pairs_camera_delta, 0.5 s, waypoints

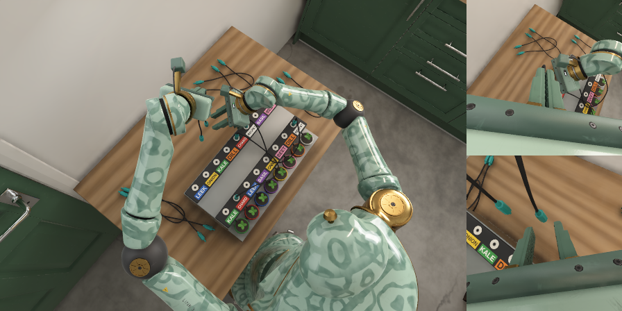R -56 -111 972, -70 32 64, -14 -94 31, 30. L -84 -157 748, 20 -41 89, 95 30 -8, 2. Base. Camera 1030, 5 -32 -95

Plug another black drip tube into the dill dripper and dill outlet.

R: position x=-31 y=+5 z=+0 rotation rx=+0.3 ry=+0.4 rz=-0.1 | L: position x=+0 y=+0 z=+0 grip=+2 | base forward=+0 left=+0 turn_left=+0.0
